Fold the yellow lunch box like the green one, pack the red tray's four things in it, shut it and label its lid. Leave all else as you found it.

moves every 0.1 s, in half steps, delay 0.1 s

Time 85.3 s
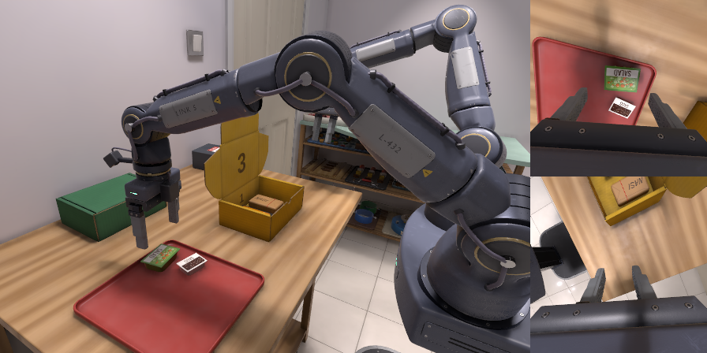C523 R544567482487596477434509574040e623484473 L445593385500600500532500595094e514508357

hold
L502500499
hold
L501520502500500500497
L499556508
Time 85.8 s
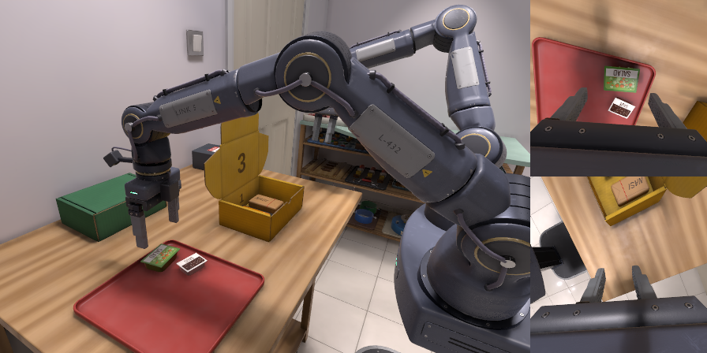C523 R544567482487596477434509574040e623484473 L445595385499600500532500595094e514509357

L497578510
L498574504500500500497
L500548500500500500497
L502522499500500500497
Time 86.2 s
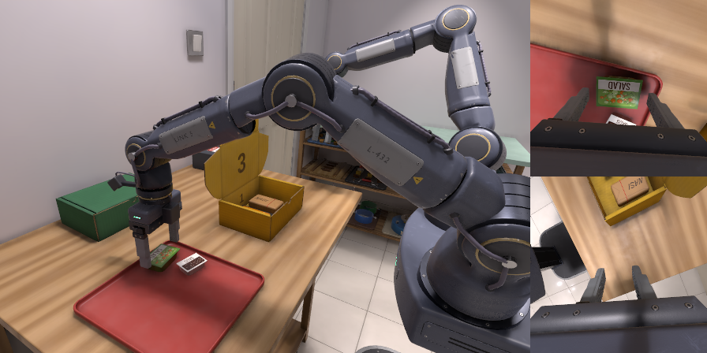C523 R544567482487596477434509574040e623484473 L445609386500600500532500595088e510516360

L502504499500500500496
L502498499
L502498499501500502497
hold
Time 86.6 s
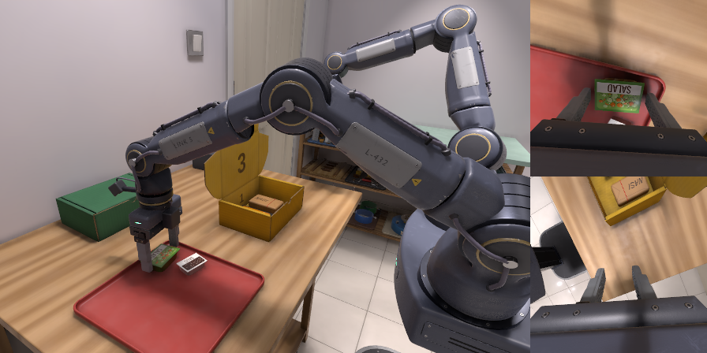C523 R544567482487596477434509574040e623483473 L445610386500600500532500595081e510516360

L502498499500500500497
hold
L502498499500500500497
hold
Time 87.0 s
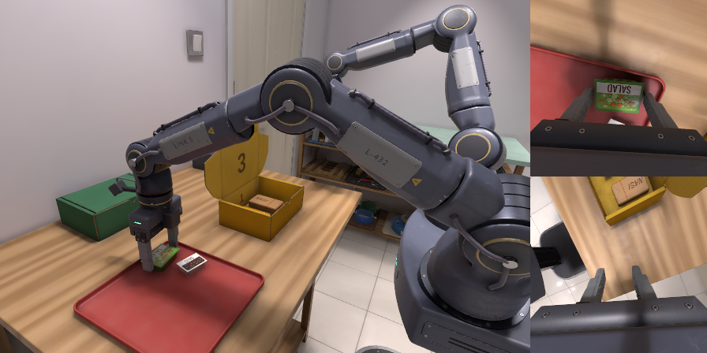C523 R544567482487596477434509574040e623484473 L445610386500600500532500595075e510516360

L502498499500500500497
hold
L502498499500500500497
hold
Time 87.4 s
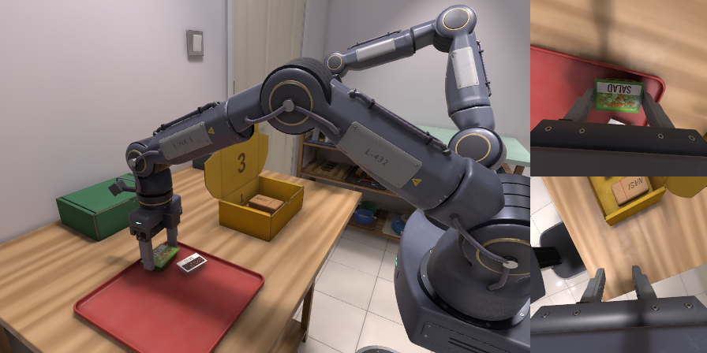C523 R544567482487596477434509574040e623484473 L445610386500600500532500595069e510516360

L502498499500500500497
hold
L502498499500500500497
L502498499500500500497
L502498499500500500497
hold
L503498500501500502497
hold
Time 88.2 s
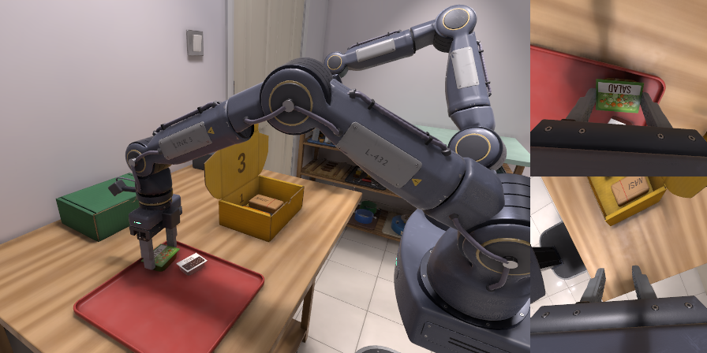C523 R544567482487596477434509574040e623484473 L445610386500600500532500595067e510516360

L502498499500500500500
L502498499500500500497
L502476499
L502432499
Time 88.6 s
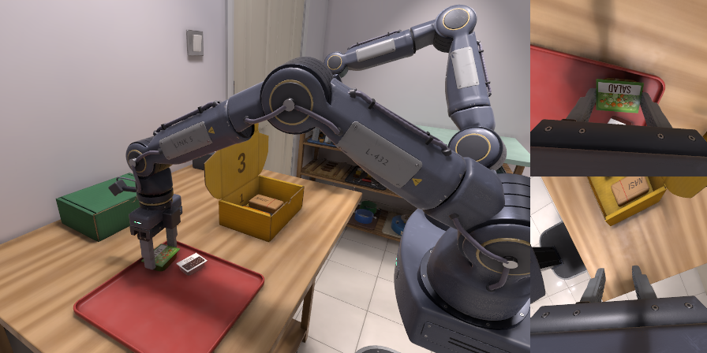C523 R544567482487596477434509574040e623484473 L445610386500600500532500595066e510515359

L517404502
L542404506500504500500
L570430513500506500500
L592458516500506500500
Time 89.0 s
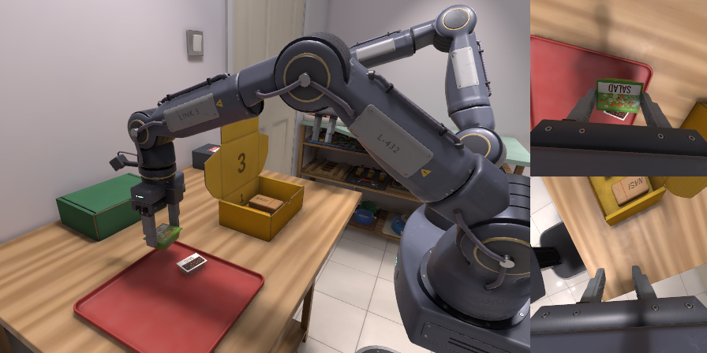C523 R544567482487596477434509574040e623483473 L450592387499600500534500594066e519502357

L605478524499508498500
L606486529499508498500
L601490539500508500500
L594492552500508500500
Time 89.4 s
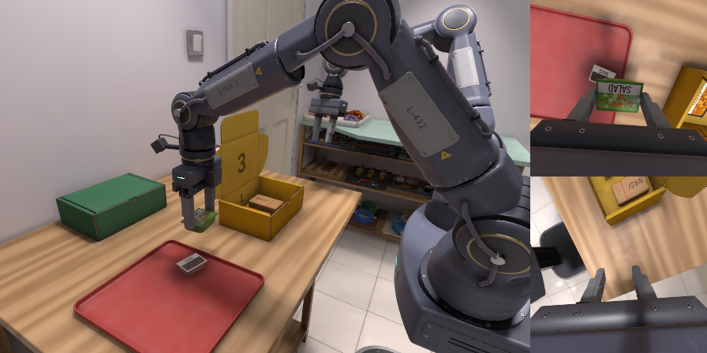C523 R544567482487596477434509574040e623484473 L471588393500600500538500592066e531490356

L580494568500508500500
L571494582
L557498590502504499500
L544500597500504497500
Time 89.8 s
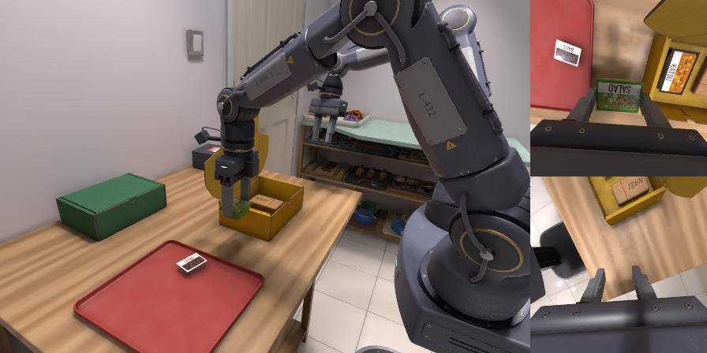C523 R544567482487596477434509574040e623484473 L487587408499600500543501590066e536488362

L539500603499504498500
L535500601500504500500
L536500603501504502500
L534500599501504502500
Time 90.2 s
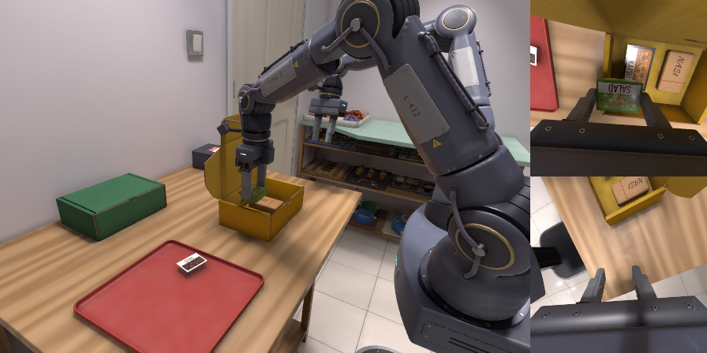C523 R544567482487596477434509574040e623484473 L495587430500600499545501589066e538493376

L535500604
L533500602502504499500
L527500577
L516500538
